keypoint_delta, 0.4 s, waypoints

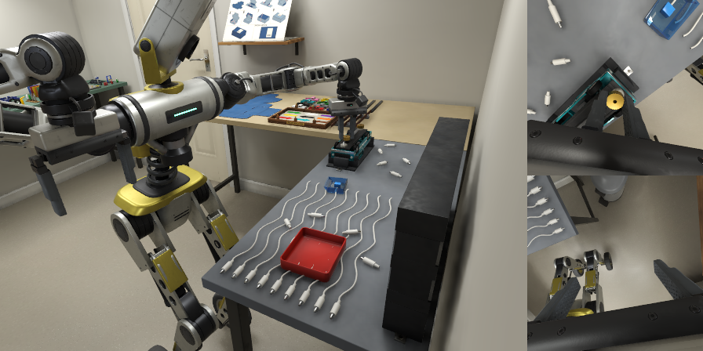R -289 252 483, 0 100 0, -63 0 -78, 110. L 246 396 1049, 1 100 0, -100 1 -4, 24. Base. Camera 510, -3 45 89, 100 7 0

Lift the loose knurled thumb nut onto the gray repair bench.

R500500500 L538509467514500527485500472 B500500500
